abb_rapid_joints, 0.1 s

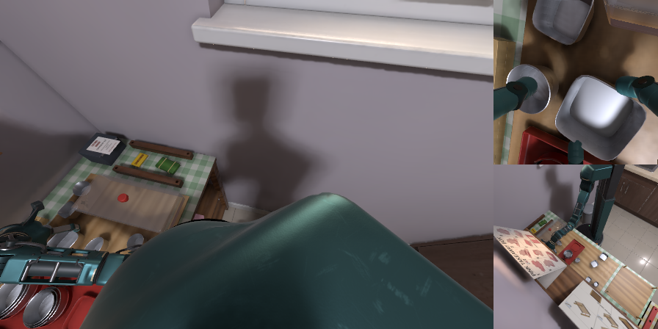R joints -43 37 80 -25 -63 -154, 570 377 54, 33 10 -94, -89 -29 -34, 90, tips 0 -53 153, 47 27 152, -46 27 152. Torso joints 532. Base. Head -42 59. Camera 80 -46 651, 38 -35 -85, -68 -74 0
MoveAbsJ [-43.3,37.5,80.1,-24.8,-62.6,-154.5], vmax, fine, tool0;
g_MoveTo 90.1;
Set_thumb [0.0,-52.6,152.7];
Set_index [46.6,26.9,152.4];
Set_middle [-46.5,26.8,152.4];
Set_torso [531.9];
Set_base [0.0,0.0,0.0];
Set_head [-42.5,58.7];

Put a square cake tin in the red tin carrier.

MoveAbsJ [-43.8,37.5,82.9,-24.4,-65.2,-155.6], vmax, fine, tool0;
g_MoveTo 74.2;
Set_thumb [0.0,-51.7,152.7];
Set_index [38.6,22.2,151.4];
Set_middle [-39.0,22.1,151.4];
